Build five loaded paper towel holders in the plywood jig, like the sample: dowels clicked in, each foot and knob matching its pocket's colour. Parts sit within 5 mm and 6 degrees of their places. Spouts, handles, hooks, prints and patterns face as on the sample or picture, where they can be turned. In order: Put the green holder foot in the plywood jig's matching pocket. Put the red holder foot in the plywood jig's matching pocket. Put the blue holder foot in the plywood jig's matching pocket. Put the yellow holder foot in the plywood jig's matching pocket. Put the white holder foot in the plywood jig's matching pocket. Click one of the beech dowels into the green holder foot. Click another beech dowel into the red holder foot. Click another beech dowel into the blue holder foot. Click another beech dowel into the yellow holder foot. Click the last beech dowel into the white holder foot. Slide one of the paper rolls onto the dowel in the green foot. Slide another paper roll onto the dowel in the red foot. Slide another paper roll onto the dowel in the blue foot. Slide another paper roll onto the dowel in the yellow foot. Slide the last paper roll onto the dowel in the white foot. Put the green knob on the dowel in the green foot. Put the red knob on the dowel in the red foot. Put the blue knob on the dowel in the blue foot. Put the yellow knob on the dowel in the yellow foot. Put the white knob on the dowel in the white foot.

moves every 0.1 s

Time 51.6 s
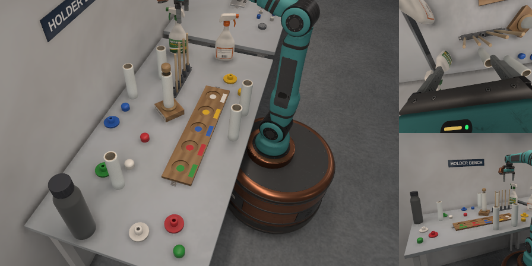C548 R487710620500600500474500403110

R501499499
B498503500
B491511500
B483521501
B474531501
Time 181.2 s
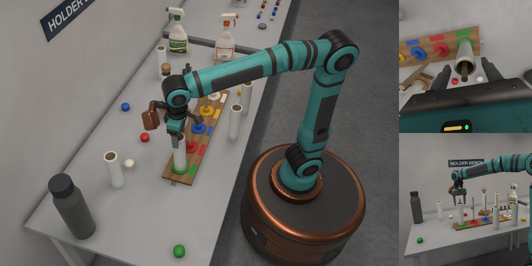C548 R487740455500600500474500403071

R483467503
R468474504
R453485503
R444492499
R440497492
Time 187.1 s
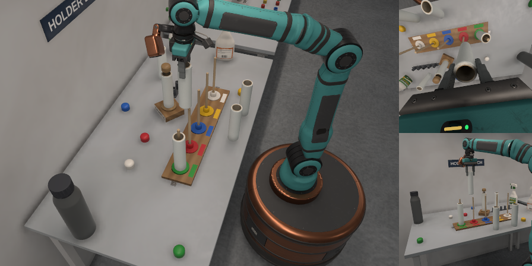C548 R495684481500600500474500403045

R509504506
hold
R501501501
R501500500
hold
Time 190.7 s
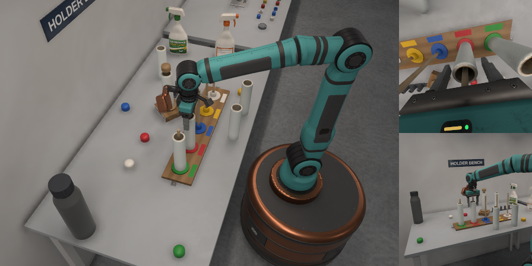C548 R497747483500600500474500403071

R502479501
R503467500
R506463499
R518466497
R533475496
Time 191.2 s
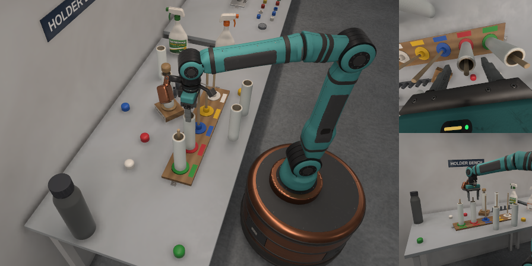C548 R500734482500600500474500403071

R548484498
R557491504
R559496514
R559497522
R557498529
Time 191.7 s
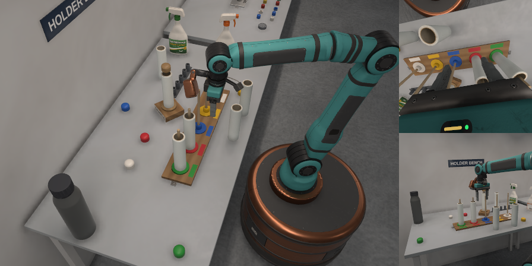C548 R524731487500600500474500403071

R555498532
R551502532
R545506529
R533511521
R520514513
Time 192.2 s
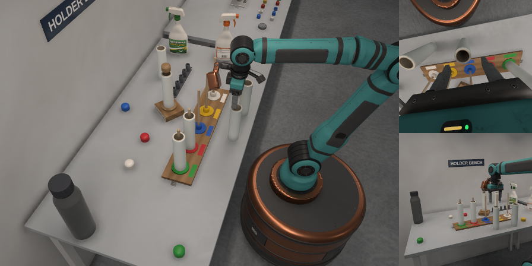C548 R544733499500600500474500403071

R509512505
R503508502
R501503500
hold
hold
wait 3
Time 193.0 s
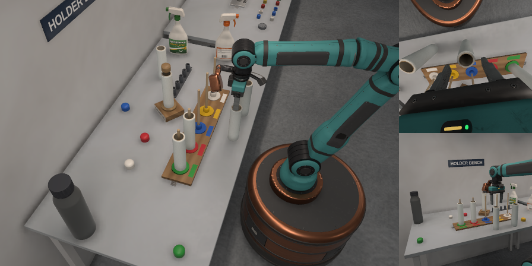C548 R545737500500600500474500403071

R500500499
hold
hold
hold
R501510499
R501521499
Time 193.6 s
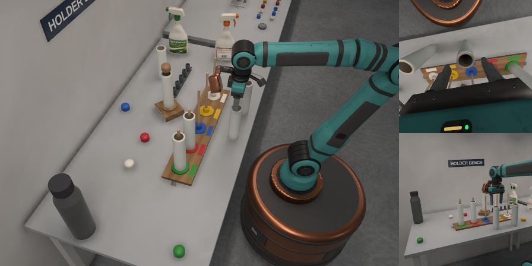C548 R545739499500600500474500403071

R501531500
R501532500500500500482
R501527500
R501520500
R501511500
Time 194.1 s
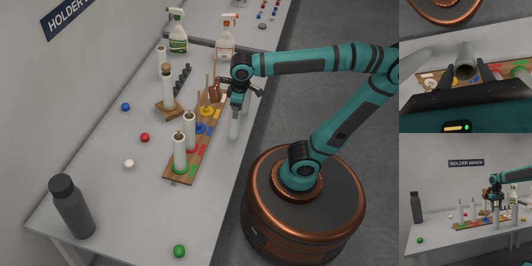C548 R545751499500600500474500403053

hold
hold
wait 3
R501500500500500500497
R501500500500500500496
hold
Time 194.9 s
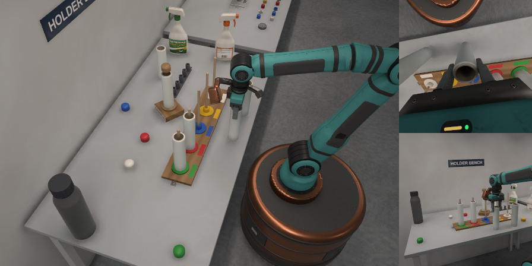C548 R545751499500600500474500403049

R501499500500500500497
hold
hold
R500493499
R500483499500500500497
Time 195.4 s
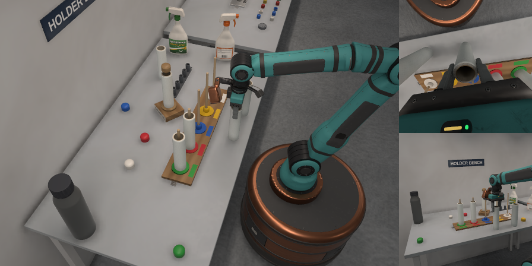C548 R545750499500600500474500403047

R500468500500500500496
R499453501500500500508
R498442501
R495436501500500500508
R492434502
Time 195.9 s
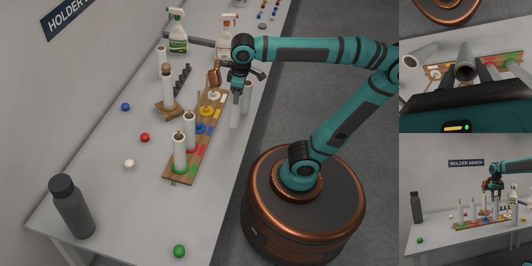C548 R543728500500600500474500403045

R488434503
R484435504
R479437506
R473441508
R465446510
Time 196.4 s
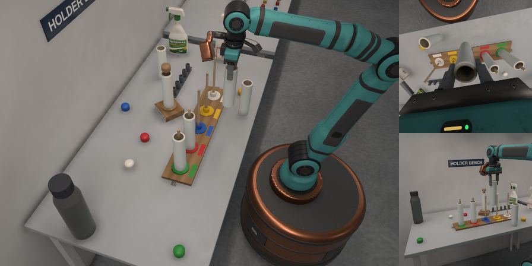C548 R535701502500600500474500403045

R458452512
R451459514
R448466515
R448472514
R456481512
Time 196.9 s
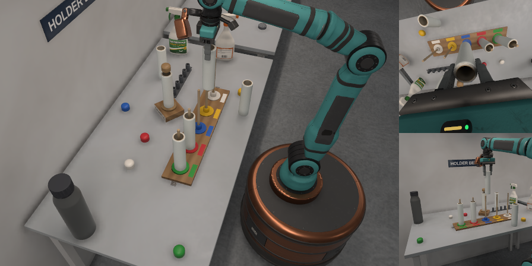C548 R513684508500600500474500403045

R468493509
R481502506
R492506503
R498505501
hold
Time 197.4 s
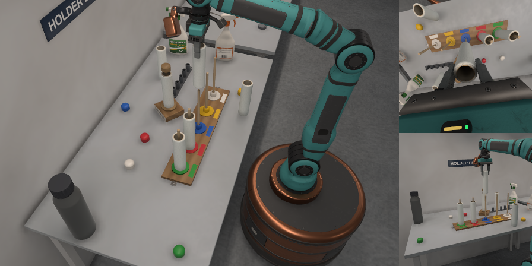C548 R506685510500600500474500403045

hold
hold
R501508500
R501519500
R501534500
R501545499
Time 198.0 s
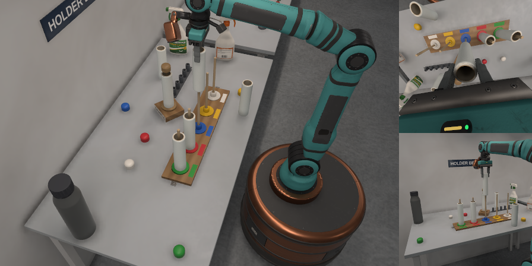C548 R506691510500600500474500403045

R501556499
R501561500
R501557500
R501549500
R501543500
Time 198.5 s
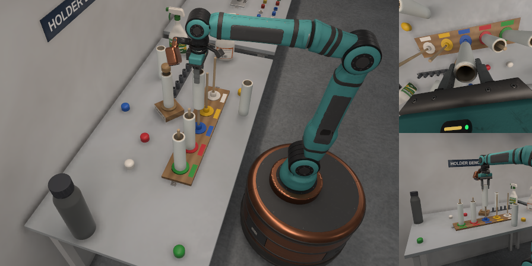C548 R506716510501600500474500403045

R501542500
R501544500
R501546500
R501541500
R501534500
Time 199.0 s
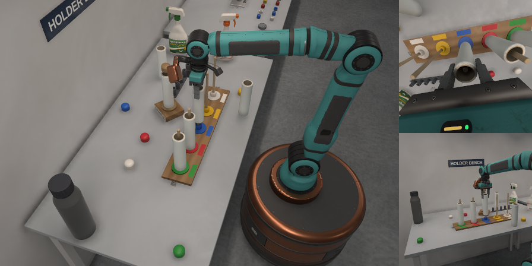C548 R506736510501600500474500403045

R501525500
R502521500
R501516500
R501513500
hold
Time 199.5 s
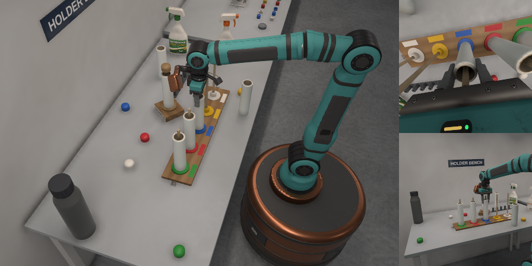C548 R506746510500600500474500403045

hold
hold
R501499499500500500526
hold
hold
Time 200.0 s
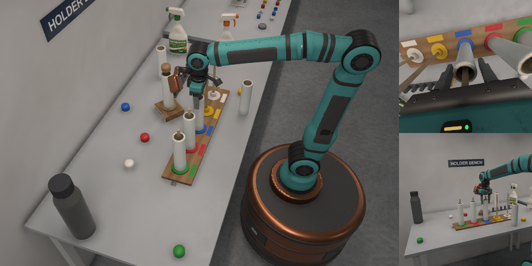C548 R506747510500600500474500403068

R501499500
hold
hold
R501488500
R502477500
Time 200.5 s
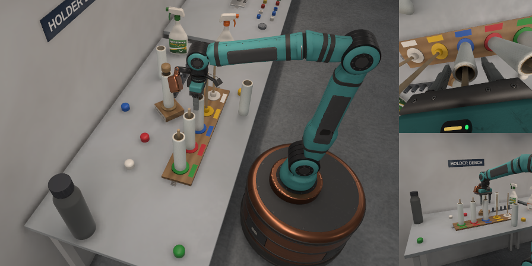C548 R506746510500600500474500403071

R504465500
R509462500
R525468501
R543477503
R558487510
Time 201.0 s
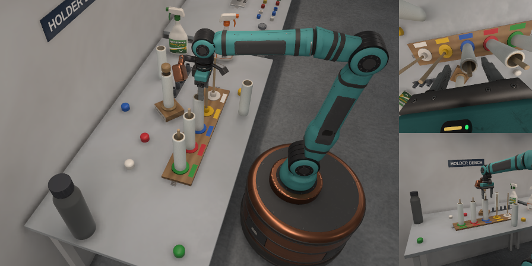C548 R513733511500600500474500403071

R563493518
R562497528
R560498534
R557498539
R555499542
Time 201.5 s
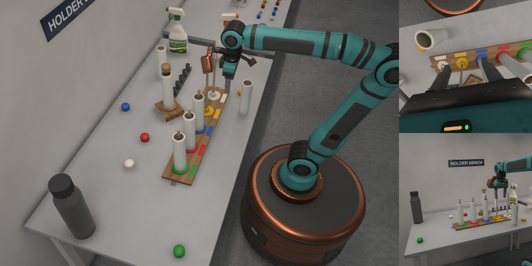C548 R540731522500600500474500403071

R553501542
R549505540
R538510531
R525515520
R512514510
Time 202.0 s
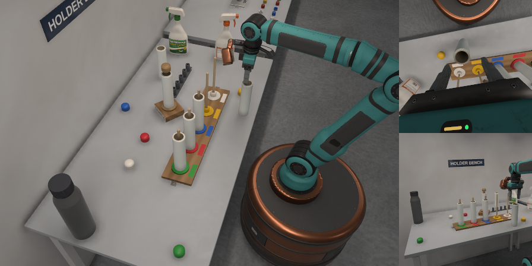C548 R559734537500600500474499403071

R505510504
hold
hold
hold
R501510501
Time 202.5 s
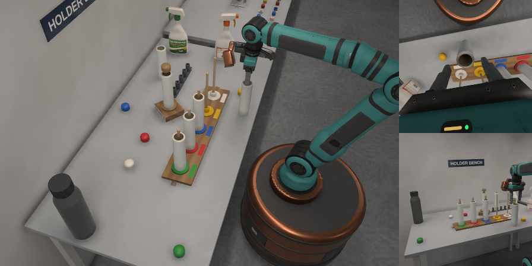C548 R560737538500600500474500403071

R501522501
R501531501
R501532500500500500481
R501527500
R500520500
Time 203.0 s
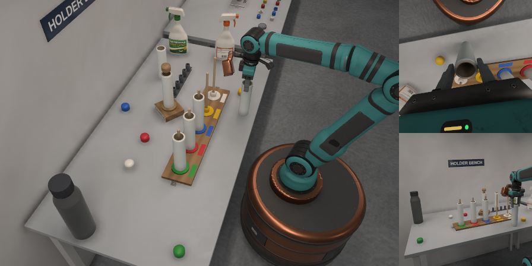C548 R560749539501600500474500403052

R501511500
hold
hold
R501499499
hold
R501499499500500500497
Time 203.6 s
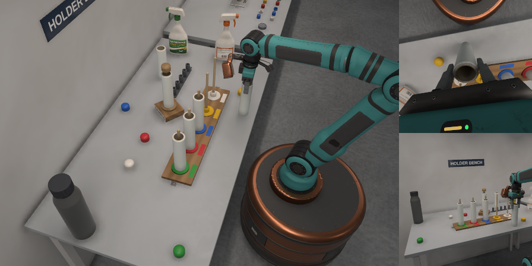C548 R560751539500600500474500403052

hold
R501500500500500500497
hold
R500498500
R500489500
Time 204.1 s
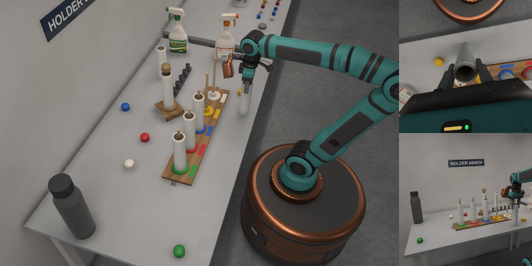C548 R560751539500600500474500403047

R499476500
R497459500500500501497
R493446500500500501496
R487438499500500500508
R481436499
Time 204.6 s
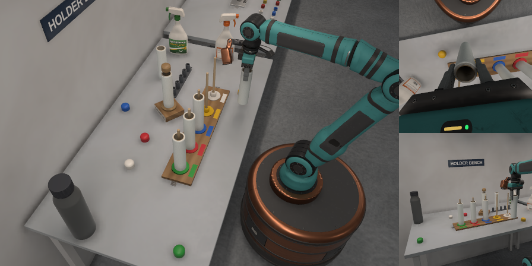C548 R557731538500600500474500403045

R475437499500500500508
R471439500
R467441499
R463443499
R459445499
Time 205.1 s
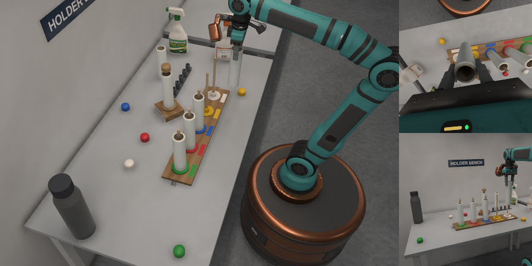C548 R543705538500600501474500403045

R457448499
R455450499
R454452498
R454459498
R458469498
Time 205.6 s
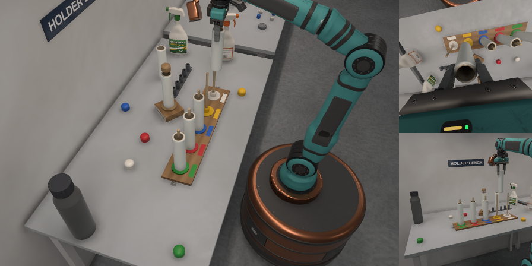C548 R523684538500600500474500403045

R468487499
R479502499
R491510499
R497509499
hold
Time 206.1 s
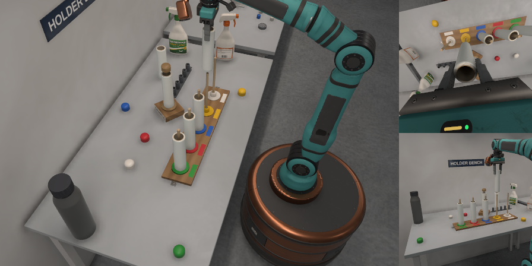C548 R515685538500600500474500403045

R500501500
hold
R501500500
hold
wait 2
R501508499
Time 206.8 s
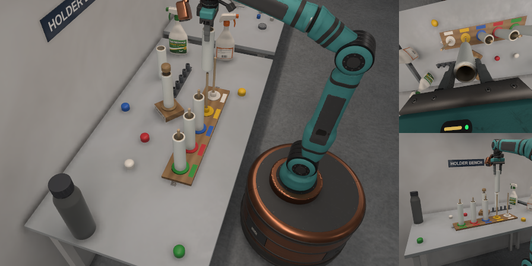C548 R515685538500600500474500403045

R502519499
R502534499
R502545499
R501555499
R501560499500500500500
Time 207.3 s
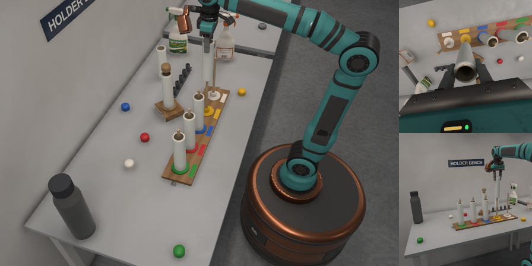C548 R515701538500600500474500403045

R501557500
R501550500
R501544500
R501542499
R501544499
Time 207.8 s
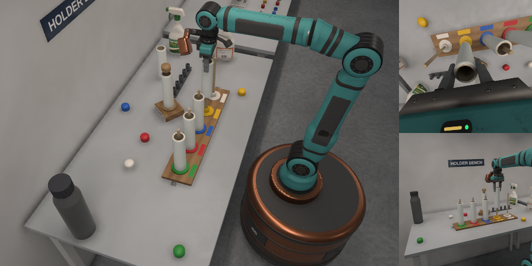C548 R515724538500600500474500403045

R501546499
R501541500
R501534500
R501525500
R501520499
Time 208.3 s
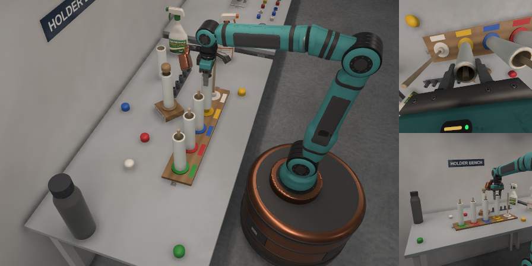C548 R515741538500600500474500403045

R501516499
R501513500
R501508500
hold
hold
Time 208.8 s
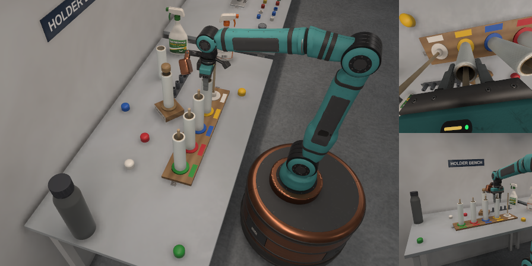C548 R516747538500600500474500403046

R501500499500500500525
hold
hold
R501498500
hold
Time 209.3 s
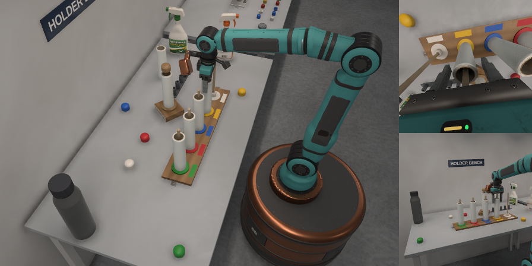C548 R516747538500600500474500403071

hold
hold
R501489500
R500478500
R499463500
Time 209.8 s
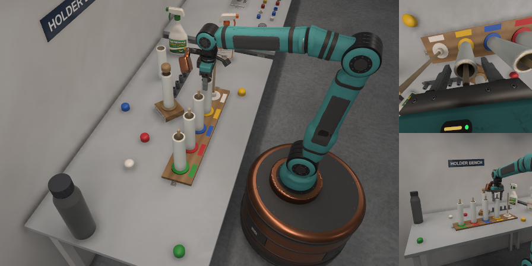C548 R516743538500600500474500403071

R496455502
R486455508
R475463516
R461478525
R454490532
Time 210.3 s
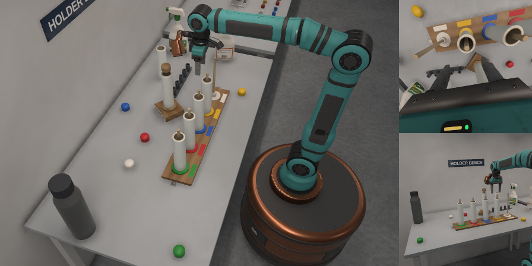C548 R506727544500600500474500403071

R452498538
R454501543
R457502546
R460503549
R462503551
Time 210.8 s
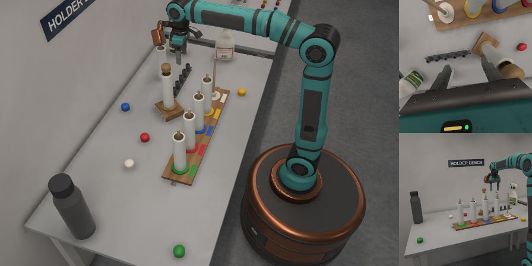C548 R485728564500600500474500403071

R464503552
R466502553
R467503553
R467504553
R467505553
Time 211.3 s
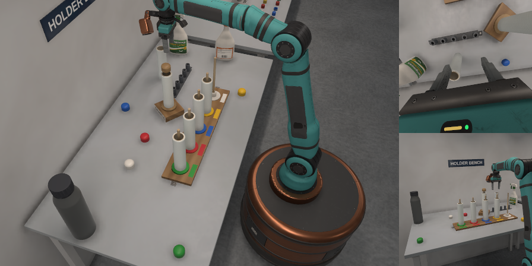C548 R470730588500600500474500403071

R469507550
R473510544
R481513532
R488514519
R495511508
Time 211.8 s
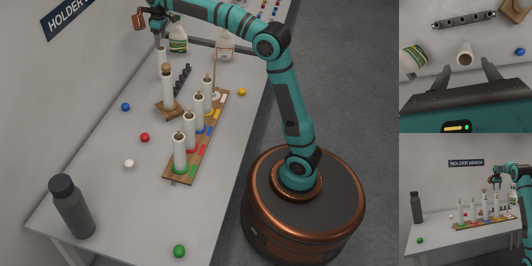C548 R460735604500600500474500403071

R499507502
R501503499
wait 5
R501498498
hold
hold
hold
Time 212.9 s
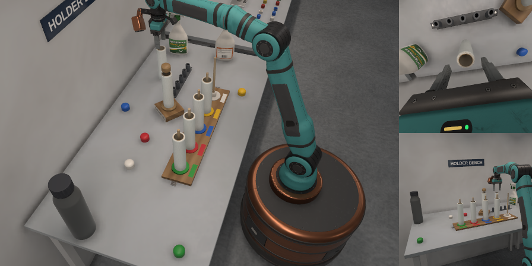C548 R460737604500600500474500403071

R500509498
R500520498
R500530498
R501532499500500500482
R501526499
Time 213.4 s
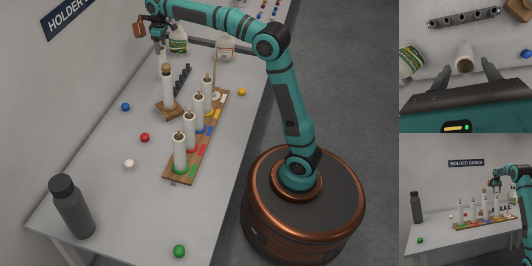C548 R460746604500600500474500403065

R501519499
R501510499
hold
hold
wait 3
R501498499500500500497
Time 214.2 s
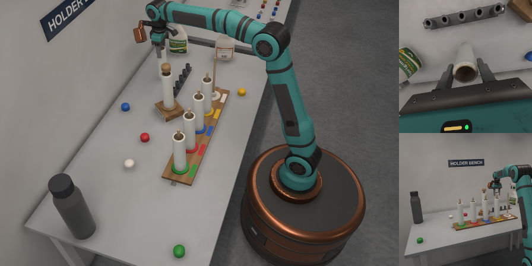C548 R460752604500600500474500403053

R501498499500500500496
hold
R501498498500500500497
hold
hold
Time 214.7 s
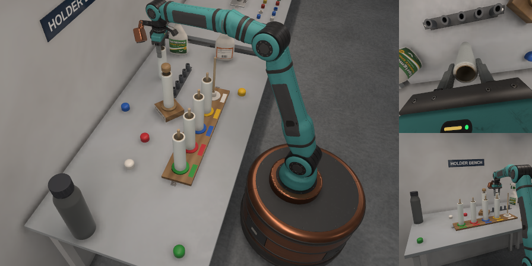C548 R460751604500600500474500403047

R501494499
R503485498500500500497
R510473494500500500496
R520462487500500500508
R530455482
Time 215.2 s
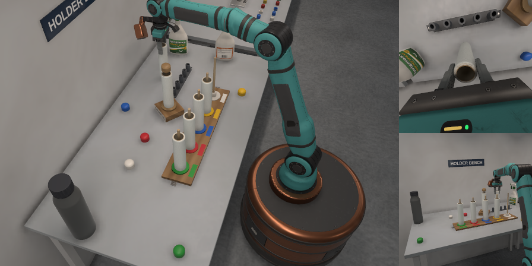C548 R463744602500600500474500403045

R535452478500500500508
R538452477
R539453476
R540454476
R540455476
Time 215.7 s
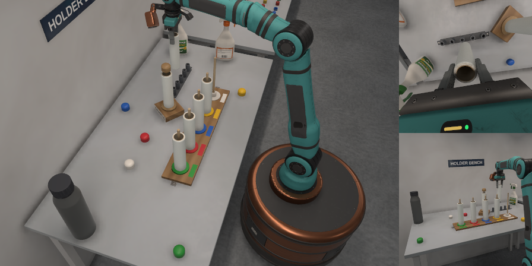C548 R479724592500600500474500403045

R540455476
R540455475
R541455475
R541455475
R541455475
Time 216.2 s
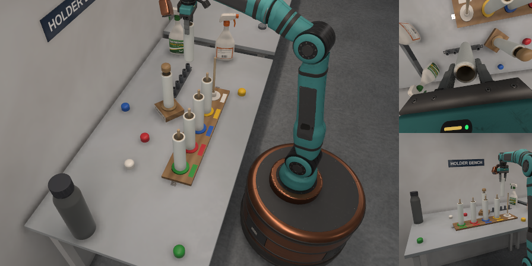C548 R497704582500600500474500403045

R541456475
R542457474
R543458474
R543463474
R540470476
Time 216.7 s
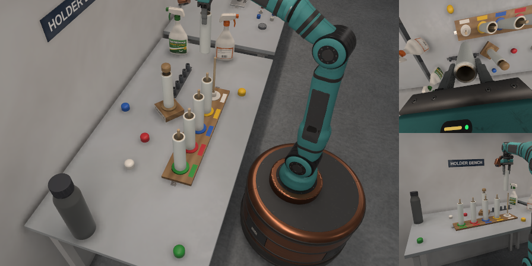C548 R515686571500600500474500403045

R533484480
R523498486
R513508492
R506509497
R502506499
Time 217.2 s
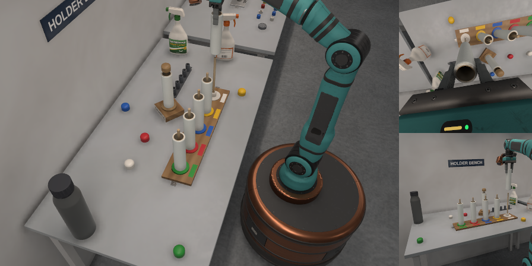C548 R524685565500600500474500403045

hold
R501500499
hold
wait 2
R501507499
R501517499
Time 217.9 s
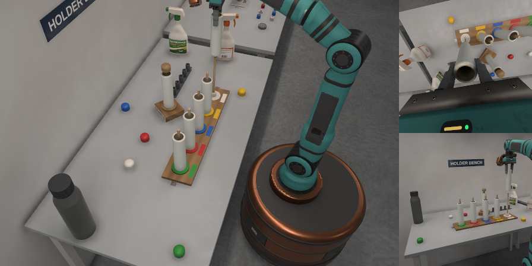C548 R525686565500600500474500403045

R501533499
R501544499
R501556499
R501560499
R501557499
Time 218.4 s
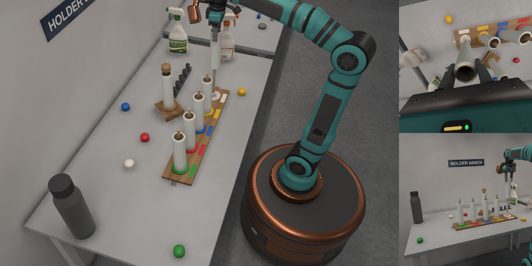C548 R525706565501600499474500403045

R501549499
R501544500
R501543500
R501545500
R501545499
